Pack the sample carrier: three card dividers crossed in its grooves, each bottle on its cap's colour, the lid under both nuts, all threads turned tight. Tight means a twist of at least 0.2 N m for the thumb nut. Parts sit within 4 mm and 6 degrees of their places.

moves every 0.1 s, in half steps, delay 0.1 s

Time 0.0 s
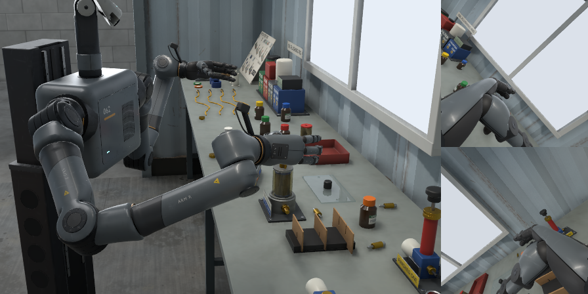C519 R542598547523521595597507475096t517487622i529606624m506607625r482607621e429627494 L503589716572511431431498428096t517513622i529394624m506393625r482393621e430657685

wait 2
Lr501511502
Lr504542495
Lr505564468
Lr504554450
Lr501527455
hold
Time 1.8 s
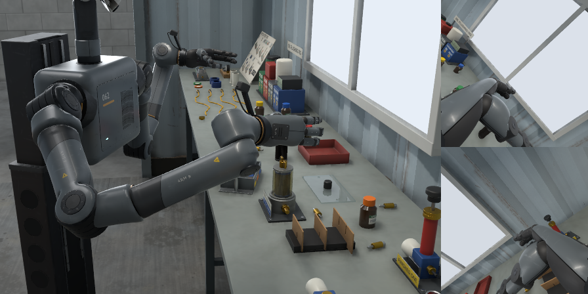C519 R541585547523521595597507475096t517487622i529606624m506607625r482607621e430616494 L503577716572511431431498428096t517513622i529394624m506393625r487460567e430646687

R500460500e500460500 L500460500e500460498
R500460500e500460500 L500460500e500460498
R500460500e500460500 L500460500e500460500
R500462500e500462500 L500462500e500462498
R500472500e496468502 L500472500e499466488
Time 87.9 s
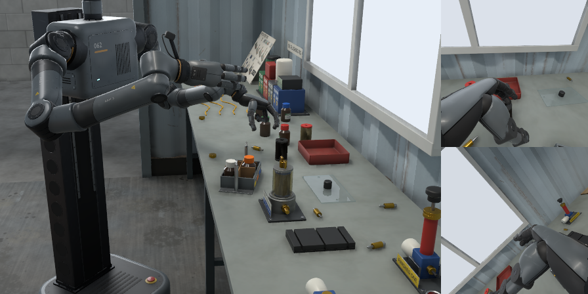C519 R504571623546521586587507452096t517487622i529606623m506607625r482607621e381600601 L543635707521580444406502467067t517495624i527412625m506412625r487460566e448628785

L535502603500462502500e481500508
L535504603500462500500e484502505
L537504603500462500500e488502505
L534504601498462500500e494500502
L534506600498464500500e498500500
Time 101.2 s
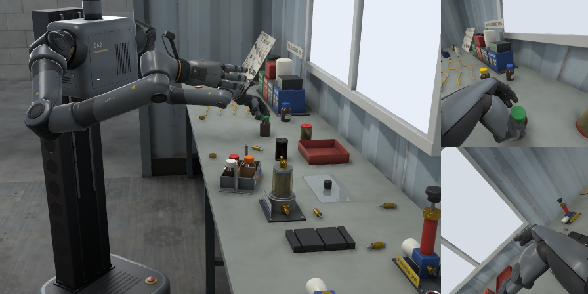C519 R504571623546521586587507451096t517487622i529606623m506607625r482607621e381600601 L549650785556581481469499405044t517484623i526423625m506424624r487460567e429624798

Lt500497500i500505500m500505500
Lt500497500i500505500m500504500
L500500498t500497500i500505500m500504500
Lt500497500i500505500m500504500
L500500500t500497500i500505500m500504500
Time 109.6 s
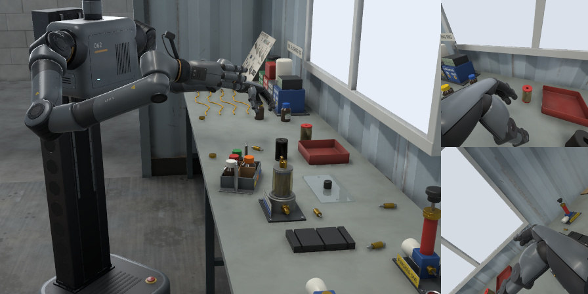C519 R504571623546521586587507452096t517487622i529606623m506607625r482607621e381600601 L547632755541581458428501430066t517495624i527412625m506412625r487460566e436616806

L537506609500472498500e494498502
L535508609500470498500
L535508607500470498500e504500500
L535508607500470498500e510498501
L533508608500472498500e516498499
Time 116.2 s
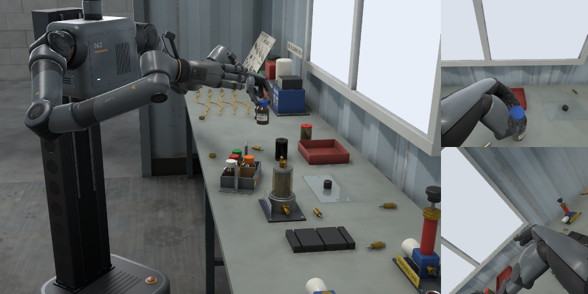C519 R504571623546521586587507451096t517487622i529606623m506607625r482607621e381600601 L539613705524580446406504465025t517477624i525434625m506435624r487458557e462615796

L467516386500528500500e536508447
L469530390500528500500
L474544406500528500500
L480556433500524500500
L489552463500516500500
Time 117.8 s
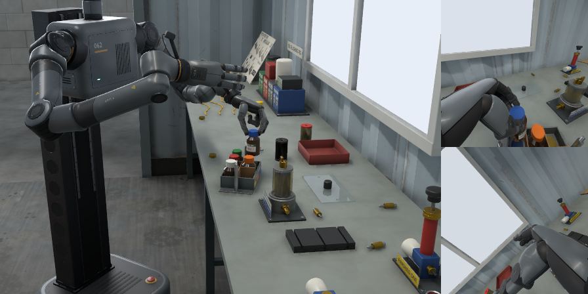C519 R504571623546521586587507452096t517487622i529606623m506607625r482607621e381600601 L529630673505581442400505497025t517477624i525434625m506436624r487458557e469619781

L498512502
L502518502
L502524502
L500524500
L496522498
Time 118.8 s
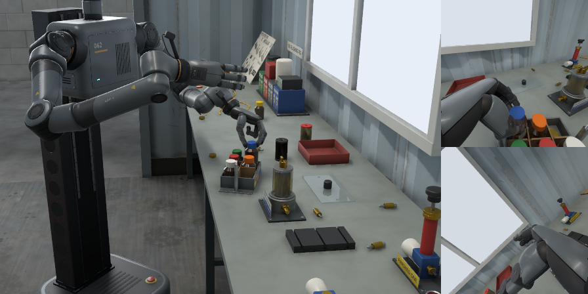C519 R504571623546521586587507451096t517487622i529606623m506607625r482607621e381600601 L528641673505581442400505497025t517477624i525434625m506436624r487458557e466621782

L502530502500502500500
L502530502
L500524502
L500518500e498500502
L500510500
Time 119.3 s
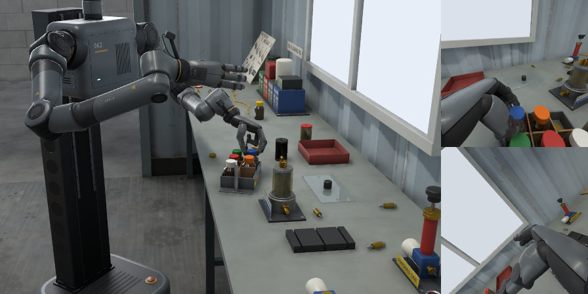C519 R504571623546521586587507451096t517487622i529606623m506607625r482607621e381600601 L529648673505581442400505498025t517477624i525434625m506436624r487458557e463622782

hold
hold
Lt501487497i499507498m500507498
L500500500t499500500i500501500m500501500
Lt500501500i500499500m500499500
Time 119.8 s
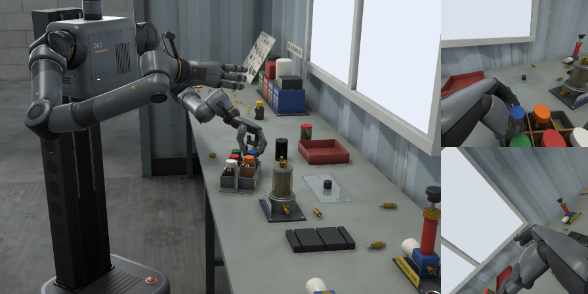C519 R504571623546521586587507451096t517487622i529606623m506607625r482607621e381600601 L529648673505581442400505498026t517477624i525434625m506436625r487458557e464622782

L500494500t500501500i500498500m500498500
L498476500t500502500i500498500m500498500
L502454506500498498500t500503500i500498500m500497500
L515444531500488500500t500507500i501492500m500490500r500501504
L527448560498478500500t500511500i501487500m500485500r500502506e500486528
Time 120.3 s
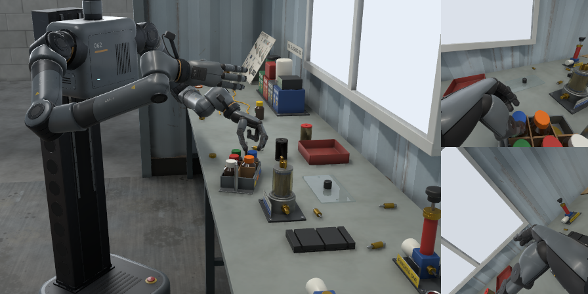C519 R504571623546521586587507452096t517487622i529606623m506607625r482607621e381600601 L529642674506581442400505496032t517480624i526431625m506432625r487458557e465621782

L539466587498472500500t500514500i502483500m500482500r500502508
L545480603500468500500t500510500
L543490609500466502500r500500504
L541494609498466500500e469490543
L537498611500466500500e467488543
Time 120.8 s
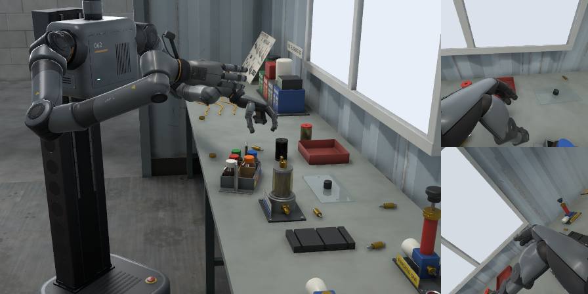C519 R504571623546521586587507452096t517487622i529606623m506607625r482607621e381600601 L540635700521581445405503468065t517494624i527413625m506413625r487460566e460619792

L533498614500466500500r500500501e465490537
L531500614498466500500e465492533
L528500614498466500500e464494529
L524502614500466500500e464494525
L520502615500466500500e464494521
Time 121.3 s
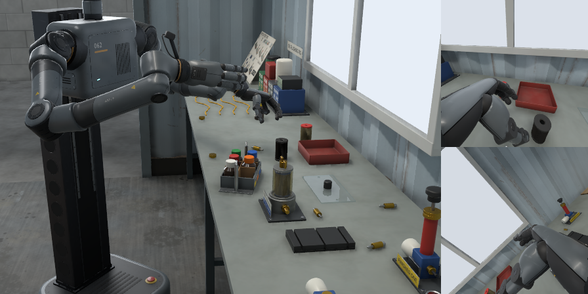C519 R504571623546521586587507452096t517487622i529606623m506607625r482607621e381600601 L549634732537580453420502440066t517495624i527413625m506413625r487460567e450616802

L518502615500466500500e465496519
L514502615500466500500e467496517
L510504618500466500500e467498513
L508504616500466498500e467498511
L502504616500466498500e469498509
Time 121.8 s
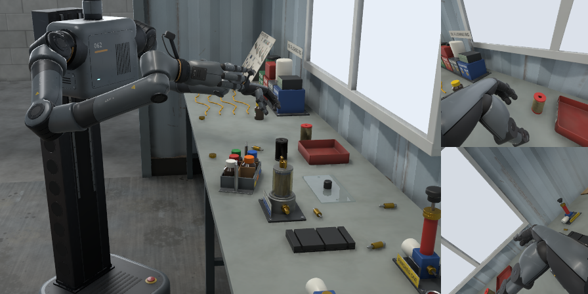C519 R504571623546521586587507452096t517487622i529606623m506607625r482607621e381600601 L554635764550580466443501418066t517495624i527413625m506413625r487460567e441615807

L498504617500466500500e473498508
L496506617500466500500e474498506
L493506615500466498500e476498504
L489506615500466498500e478498504
L485506616500466500500e482500503
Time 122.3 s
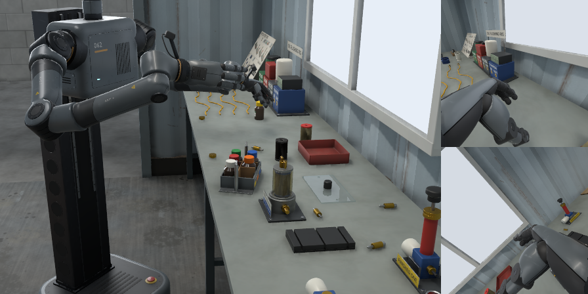C519 R504571623546521586587507452096t517487622i529606623m506607625r482607621e381600601 L553636797559579483471501404066t517495624i527413625m506413625r487460567e433614809

L481506614500466500500e484500503
L479506614500466498500e486500501
L475506612500466498500e488498501
L473506609500466500500e492498503
L474504594500472500500e496500502
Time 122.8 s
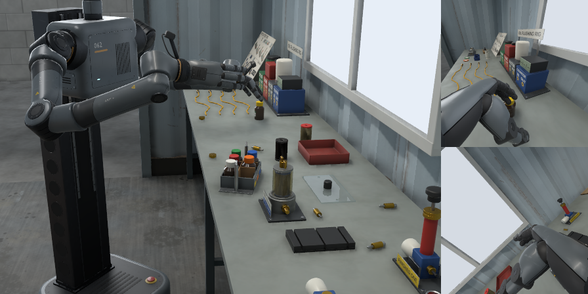C519 R504571623546521586587507452096t517487622i529606623m506607625r482607621e381600601 L547638829562578502503500400066t517495624i527413625m506413625r487460567e428613810

L478504574500478498500e498500500
L486502549500484498500e500498500
L491500531502488500500
L495500516
hold
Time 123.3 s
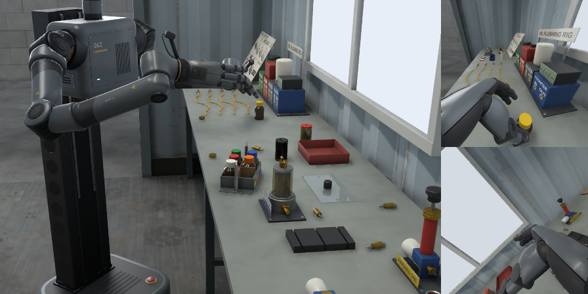C519 R504571623546521586587507451096t517487622i529606623m506607625r482607621e381600601 L542639845561578512520499402066t517495624i527413625m506413625r487460567e428613810

hold
hold
L506510501t500495500i500504500m500505500
L512522503
L516532505m500505500
L518534504t500496500i500504500m500505500
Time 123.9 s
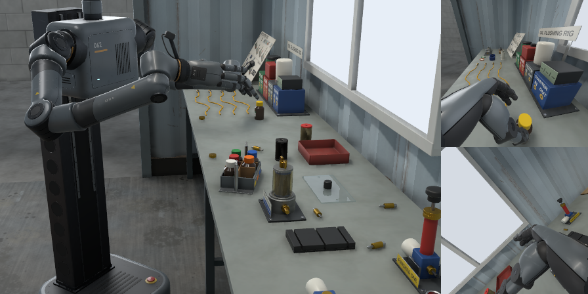C519 R504571623546521586587507451096t517487622i529606623m506607625r482607621e381600601 L543641846561578512520500402060t517492624i527415625m506416625r487460567e429614810

L518532504t500496500i500504500m500505500
L516528503t500496500i500504500m500505500
L512520501t500496500i500505500m500506500
L508512501t500496500i500505500m500506500e508498501
L504506502t500496500i500505500m500506500
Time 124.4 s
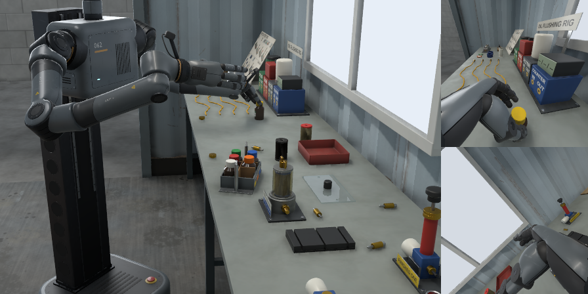C519 R504571623546521586587507451096t517487622i529606623m506607625r482607621e381600601 L548649847561578512520500402048t517486624i526421625m506423625r487460567e434615808

Lt500496500i499506500m500506500
L498500500498500500500t500496500i499506500m500506500
Lt500496500i499506500m500506500
Lt500495500i499506500m500506500
Lt500495500i499506500m500506500
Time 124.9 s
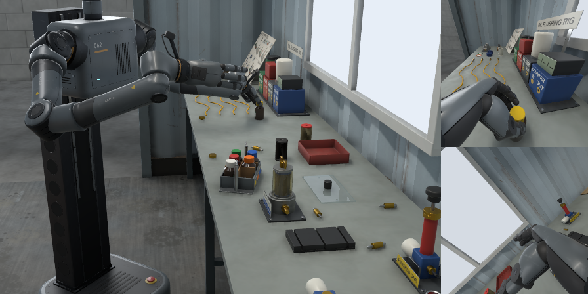C519 R504571623546521586587507451096t517487622i529606623m506607625r482607621e381600601 L548650847561578512520499402033t517481624i526429625m506432625r487460567e434615808

Lt499500500i499506500m500503500
Li499506500m500501499
Lt500491498i500504499m500505498r500500499
Lt502479495i499507497m500509496r500500497
Lt503470492i499511496m500513495
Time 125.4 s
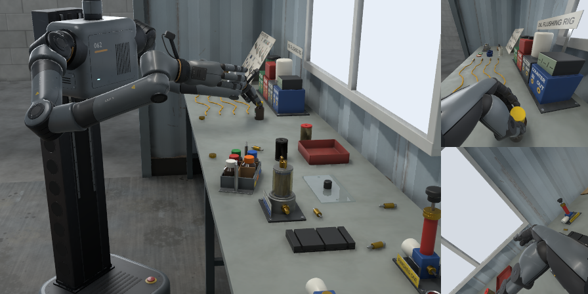C519 R504571623546521586587507451096t517487622i529606623m506607625r482607621e381600601 L548650847561578512520499402028t517481624i525436625m506436625r487460567e434615808

Lt503471492i499512496m500514494r500500497
Li499513496r500500497
L502494498r500500497
L503474492500504500500r500500497
L506456473500512500500r500500497
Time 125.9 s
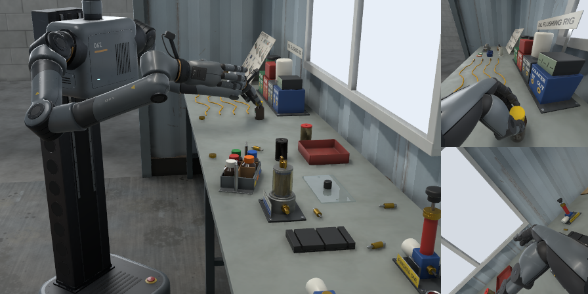C519 R504571623546521586587507452096t517487622i529606623m506607625r482607621e381600601 L548650847561578512520499402025t517477624i525435625m506436625r487460562e434615808

L509456439500524500500e487490511
L514462408500534500500r500499497e485490511
L517466392500538500500e489492511
L517470388502540502500e493492509
L515474386500542502500r500499499e497490508
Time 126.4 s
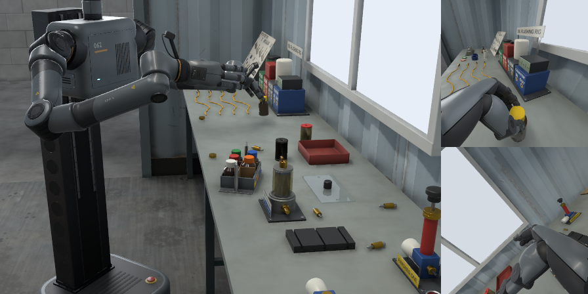C519 R504571623546521586587507452096t517487622i529606623m506607625r482607621e381600601 L552639828562578497496499400025t517477624i525435625m506436625r487459558e431613811

L511474387500542500500e499488510
L509476385500542500500e505490510
L507474385500542500500e511490509
L507476385500542500500e517488507
L505478385500542500500e521486506
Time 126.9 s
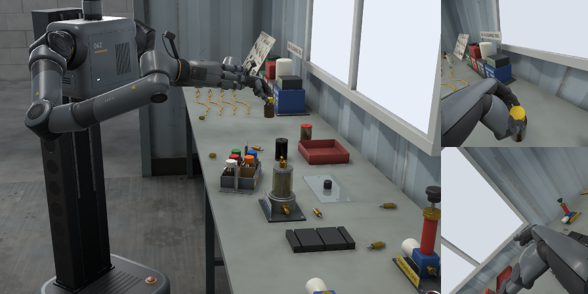C519 R504571623546521586587507451096t517487622i529606623m506607625r482607621e381600601 L555632796556579475458501409025t517477624i525435625m506436625r487458557e432610813

L500478384500542500500e527488506
L498478384500542502500e531488505
L496478384500542502500e536486503
L494480384500542500500e540486501
L490482384500542500500e544488498
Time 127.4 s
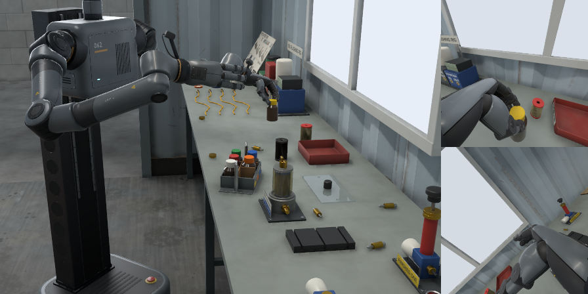C519 R504571623546521586587507451096t517487622i529606623m506607625r482607621e381600601 L554627763541580456426501433025t517477624i525435625m506436625r487458557e440607814

L488480383500542500500e548488494
L486482383500542500500e551486490
L484484383500542500500e555486485
L482484383500542500500e559488481
L480484383500542498500e560488475
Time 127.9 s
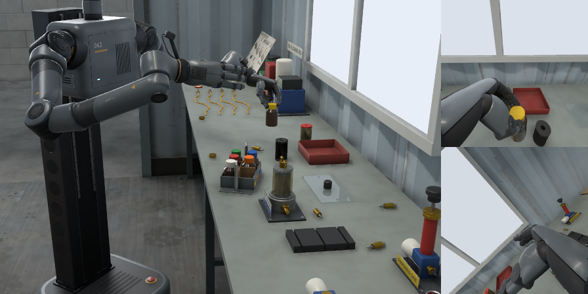C519 R504571623546521586587507451096t517487622i529606623m506607625r482607621e381600601 L550622730521580444406502467025t517477624i525435625m506436625r487458557e454603812

L476486384500542498500e560490469
L474488384500542500500e561492463
L472490384500542500500e560494455
L470492384500542500500e558498447
L466494384500542500500e555500441
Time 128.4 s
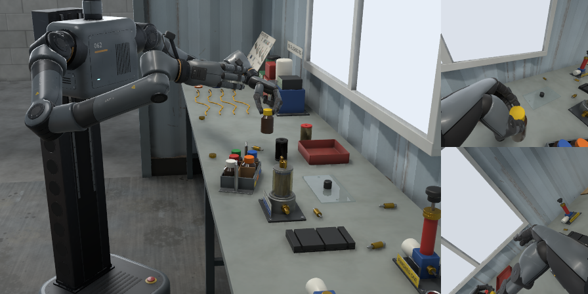C519 R504571623546521586587507451096t517487622i529606623m506607625r482607621e381600601 L543619698499581441400503506025t517477624i525435625m506436625r487458557e471601803

L464498385500540498500e553502435
L462502385500540498500
L460506385498542500500
L458514385498542500500
L459522395500538498500
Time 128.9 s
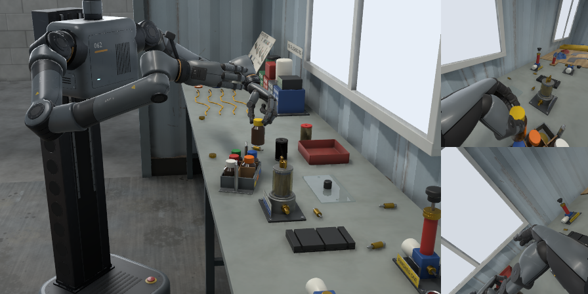C519 R504571623546521586587507451096t517487622i529606623m506607625r482607621e381600601 L532620666477581446410504544025t517477624i525435625m506436625r487458557e485601785

L465532417500534498500
L475536444500526500500
L488528471498516500500
L495518490498510500500
L500512498
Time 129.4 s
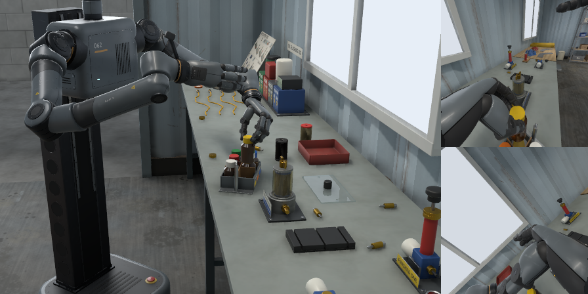C519 R504571623546521586587507451096t517487622i529606623m506607625r482607621e381600601 L524627647464582455426505567025t517477624i525435625m506436625r487458557e490602769

L500508498
hold
hold
L500500500
hold
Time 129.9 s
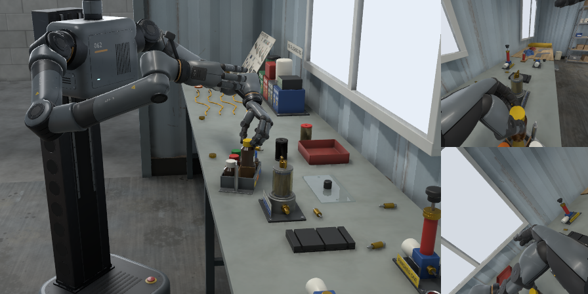C519 R504571623546521586587507452096t517487622i529606623m506607625r482607621e381600601 L524629646463581455427505568025t517477624i525435625m506436625r487458557e490603769

hold
L496502500
L494506500
L498512498
L502518496
L502524498
